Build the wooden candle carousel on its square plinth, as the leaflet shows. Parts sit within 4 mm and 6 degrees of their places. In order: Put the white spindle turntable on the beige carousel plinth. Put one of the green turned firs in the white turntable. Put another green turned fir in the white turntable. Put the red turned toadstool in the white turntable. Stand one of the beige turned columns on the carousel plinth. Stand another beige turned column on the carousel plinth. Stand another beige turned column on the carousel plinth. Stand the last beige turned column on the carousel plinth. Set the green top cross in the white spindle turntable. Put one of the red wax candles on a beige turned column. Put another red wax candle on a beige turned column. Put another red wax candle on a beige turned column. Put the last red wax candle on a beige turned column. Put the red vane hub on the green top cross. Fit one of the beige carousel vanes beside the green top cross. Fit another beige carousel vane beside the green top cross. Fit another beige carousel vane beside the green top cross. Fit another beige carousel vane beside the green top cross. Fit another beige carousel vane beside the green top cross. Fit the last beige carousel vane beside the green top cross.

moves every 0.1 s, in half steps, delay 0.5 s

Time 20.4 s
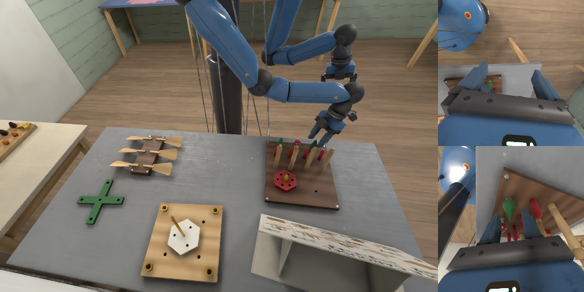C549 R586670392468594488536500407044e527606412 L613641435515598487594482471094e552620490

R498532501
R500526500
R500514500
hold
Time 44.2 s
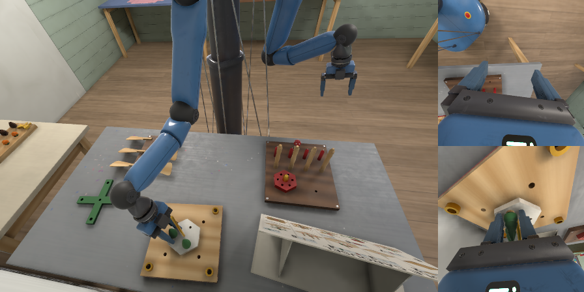C549 R448673303539591483541500591035e459614385 L613641435515598487594482471094e552620490

R500394500
R505396502498500501500
R527412516490500502500
R553434534481502505500
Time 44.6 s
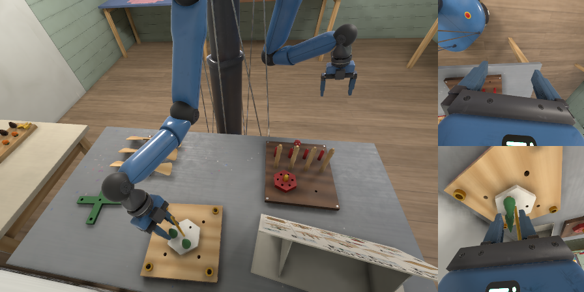C549 R448659303538591482541501591035e459614385 L613641435515598487594482471094e552620490

R572462557482500504500
R579480571487498500500
R580494577491496499500
R578502580
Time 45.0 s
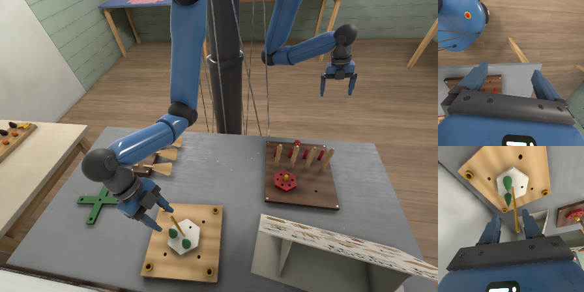C549 R449639303537591480542503591047e458613383 L613641435515598487594482471094e552620490

R577508582502494499500
R577510582506492498500
R576512585508492497500
R575514588510492498500
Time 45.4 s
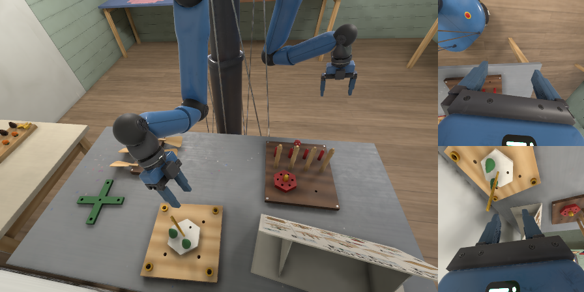C549 R467631319535588469541515590047e469620402 L613642435515598487594482471094e552620490

R575518588513492500500
R573520588515490501500
R571520589516490503500
R570522587516490503500
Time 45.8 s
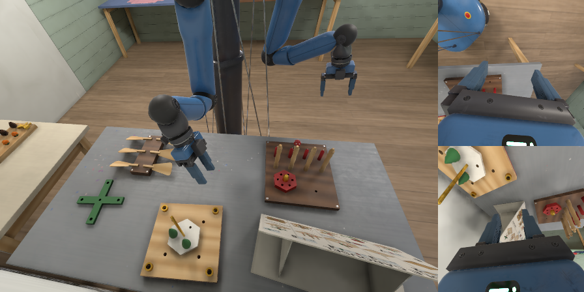C549 R481633334537589472538514592047e474622415 L613641435515598487594482471094e552620490

R580522577509492501500
R589520568504494500500
R594520559
R597522554502496499500
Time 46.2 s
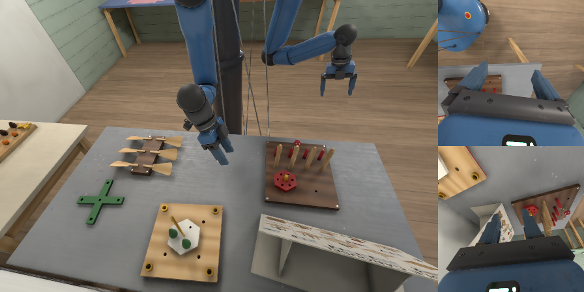C549 R499637356537592484531504595047e475621436 L613641435515598487594482471094e552620490

R598524551502494499500
R598524547500494500500
R599526544500496500500
R603528543502496499500
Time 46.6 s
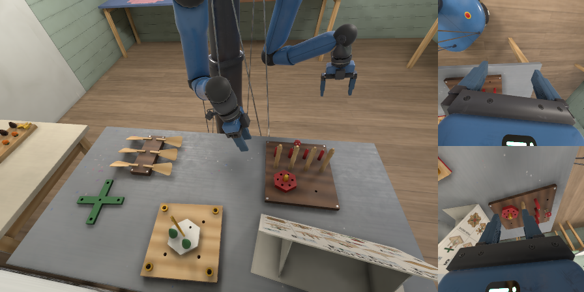C549 R514641370535593490527501596047e468619444 L613641435515598487594482471094e552620490

R602532541502494499500
R602534539501494502500
R599538538501492502500
R593544534502492499500
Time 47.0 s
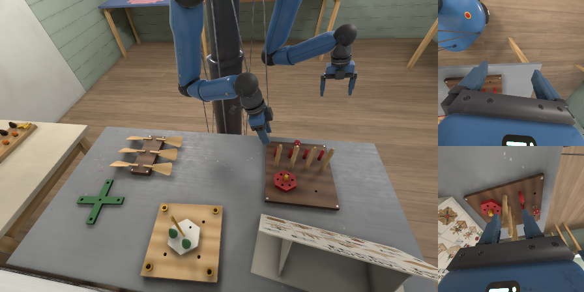C549 R538646383535593491524501597047e458620433 L613641435515598487594482471094e552620490

R572552527502494499500
R549556518
R524550508500498500500
R508540504
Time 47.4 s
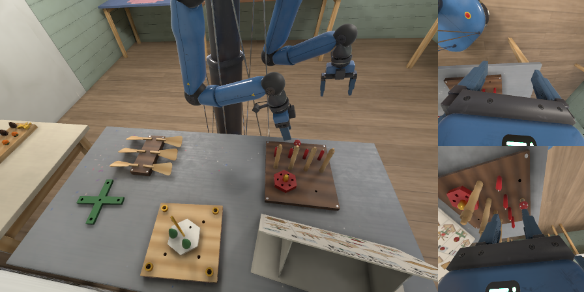C549 R557653390534594492520501598047e465622425 L613641435515598487594482471094e552620490

R500522500
hold
R500500500
hold
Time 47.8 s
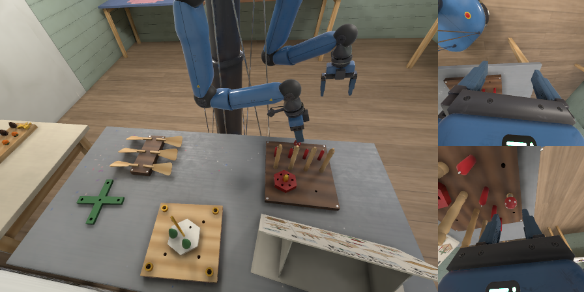C549 R571664396534594494517500599047e475622420 L613642435515598487594482471094e552620490

R500502500
R498510501
R498518501
R500526500
R500530500
R500528500
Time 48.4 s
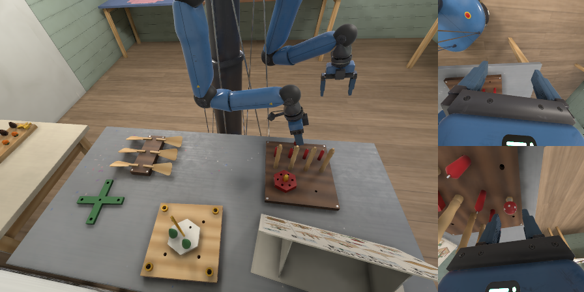C549 R571668396534594494516500599047e475622420 L613641435515598487594482471094e552620490

R498522501
R498512501
hold
hold
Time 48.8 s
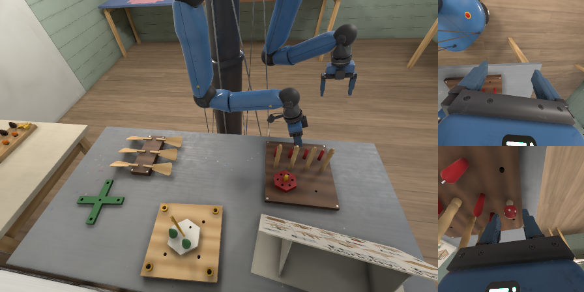C549 R571672396534594494516500599047e475622421 L613641435515598487594482471094e552620490

R500500500499500498460
R500500500499500498460
R500500500500500500460
R500500500500500500460
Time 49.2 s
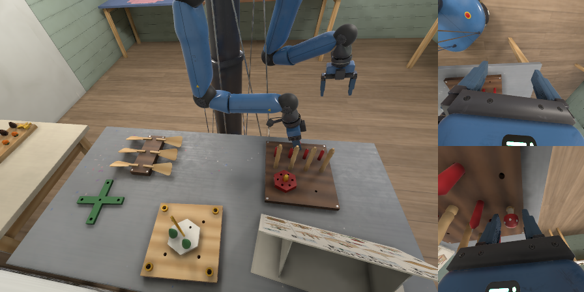C549 R571676396534594494516500599047e474622421 L613641435515598487594482471094e552620490

R500500500500500500471
hold
hold
hold
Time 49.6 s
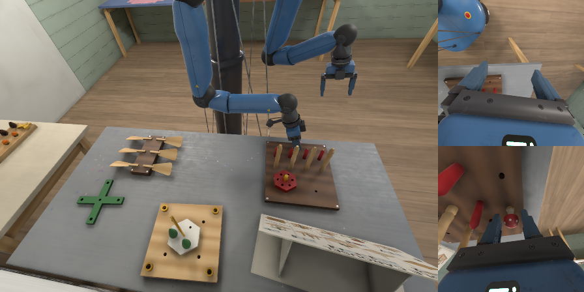C549 R571677396534594494516500599036e474622421 L613641435515598487594482471094e552620490

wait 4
R500486500
R500472500
R500460500
R496452500500502500500
R475446490500512500500
R448444481501522502500
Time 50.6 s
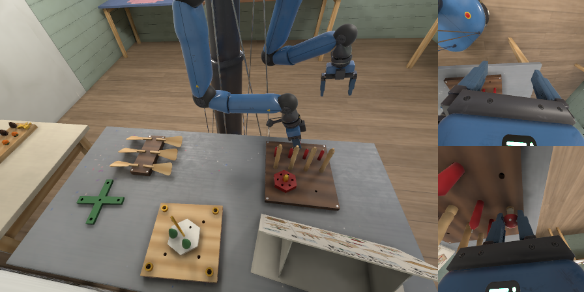C549 R571676396534594494516500599029e474622421 L613641435515598487594482471094e552620490

R426448474501528502500
R411456467500532500500
R403464463500532500500
R403468461498530501500
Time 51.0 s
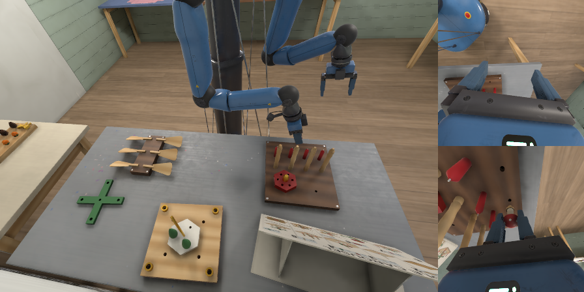C549 R569665395534594493520500598029e473622421 L613642435515598487594482471094e552620490

R402470459499526503500
R403472457501526502500
R404476454500524500500
R405478450498524501500
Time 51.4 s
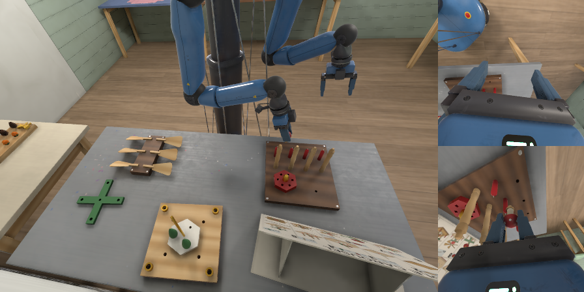C549 R553656389532594487539499592029e464622425 L613641435515598487594482471094e552620490

R403480446499524503500
R407480443499522503500
R409482438499522503500
R412484434499524503500
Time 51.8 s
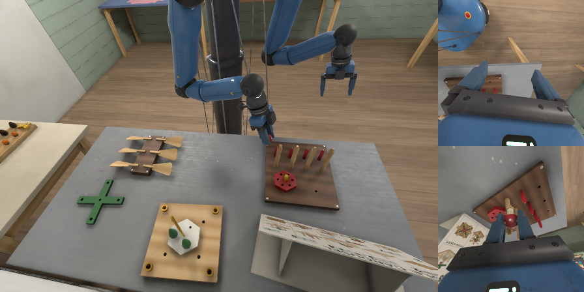C549 R532649379529594481556499583029e455619435 L613641435515598487594482471094e552620490

R414486429498524501500
R417486424500522500500
R420488421501522502500
R422490420499524503500
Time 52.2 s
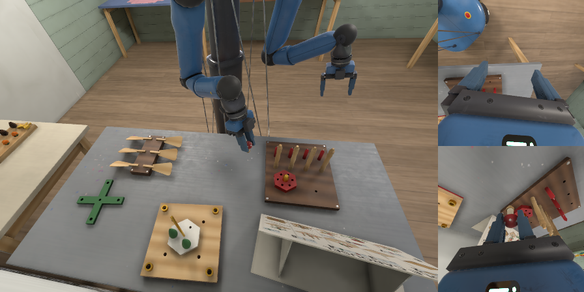C549 R512645367525594477569499572029e459617446 L613641435515598487594482471094e552620490

R425492417499526503500
R428494414501526502500
R429496411501526502500
R431498410498528501500
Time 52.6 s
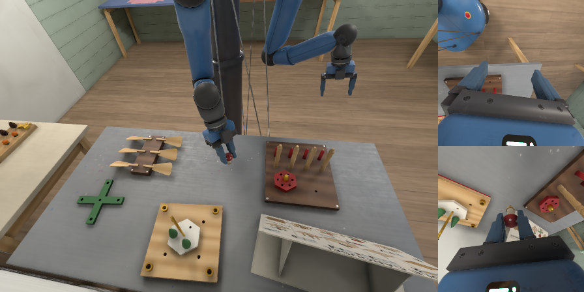C549 R491641350521594472582499557029e474621438 L613641435515598487594482471094e552620490

R433504412498532501500
R437512415501534502500
R447530426501532502500
R459550440498528501500
